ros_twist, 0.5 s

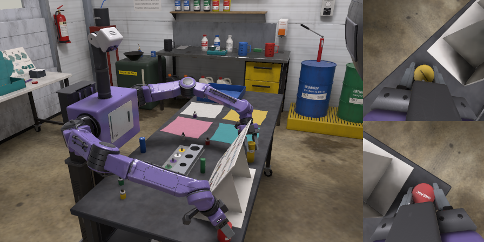R 721 -300 54, 37 34 -87, 68 -73 0, 49. L 711 259 78, 32 -44 -84, -81 -59 0, 42. Base. Camera 893 -1098 817, -35 85 -40, 93 37 -2

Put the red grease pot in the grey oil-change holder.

right_twist: {linear: {x: -0.168, y: -0.011, z: 0.062}, angular: {x: 0.00, y: 0.00, z: 0.00}}
right_gripper: {position: 0.039}
left_twist: {linear: {x: -0.022, y: 0.035, z: 0.045}, angular: {x: 0.00, y: 0.00, z: 0.00}}
left_gripper: {position: 0.032}
cmd_vel: {linear: {x: 0.000, y: 0.000}, angular: {z: 0.000}}
